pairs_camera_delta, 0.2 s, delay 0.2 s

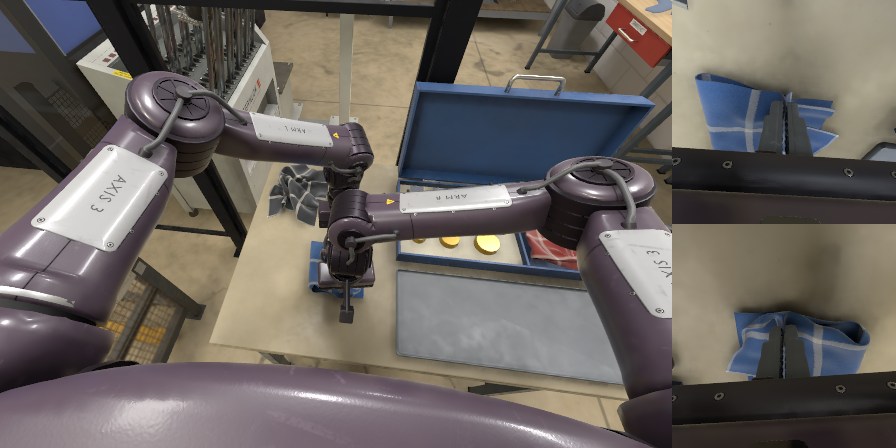R 18 147 649, -2 46 89, -100 5 -4, 2. L 17 51 712, 1 77 64, 100 -2 1, 3. Base. Head 7 56. Camera 648, 0 -56 -83

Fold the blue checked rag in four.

R: position x=+0 y=+0 z=+0 grip=+2 | L: position x=+0 y=+0 z=+0 rotation rx=+0.1 ry=+0.0 rz=+0.0 grip=+23 | base forward=+0 left=+0 turn_left=+0.0
